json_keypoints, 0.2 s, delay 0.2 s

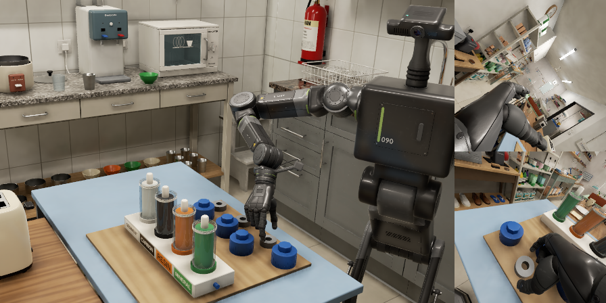R 383 -268 872, -2 24 -97, 100 6 0, 45, tips 15 5 124, 15 88 126, 6 44 74, -10 40 67, -21 39 60. L 517 218 1237, 31 -94 16, -94 -33 -5, 96, tips 15 12 123, 21 -106 124, 4 -106 125, -13 -107 122, -28 -104 102. Base. Camera 1593 293 1610, -81 -47 -35, -52 85 4
{"right": {"points": [384.7, -296.9, 988.9, 349.9, -269.9, 872.5, 415.1, -266.0, 872.3], "thumb": [15.1, 5.5, 124.3], "index": [15.1, 87.7, 125.7], "middle": [6.3, 43.8, 74.3], "ring": [-10.0, 39.9, 66.5], "little": [-21.5, 38.7, 59.9]}, "left": {"points": [479.1, 330.7, 1217.4, 461.9, 199.5, 1233.7, 571.4, 237.2, 1239.8], "thumb": [15.0, 12.0, 123.1], "index": [21.1, -105.6, 124.2], "middle": [4.0, -106.2, 125.3], "ring": [-12.6, -106.9, 121.5], "little": [-28.1, -104.4, 102.2]}, "base": [0.0, 0.0, 0.000]}

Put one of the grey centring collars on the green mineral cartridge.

{"right": {"points": [386.9, -297.1, 989.6, 352.1, -270.2, 873.3, 417.6, -266.4, 873.1], "thumb": [14.7, 5.3, 124.3], "index": [15.1, 87.8, 125.6], "middle": [6.3, 43.7, 73.7], "ring": [-10.1, 40.0, 66.8], "little": [-21.1, 38.8, 60.2]}, "left": {"points": [478.9, 330.8, 1217.4, 461.7, 199.6, 1233.7, 571.2, 237.3, 1239.9]}, "base": [-0.3, 0.0, 0.000]}
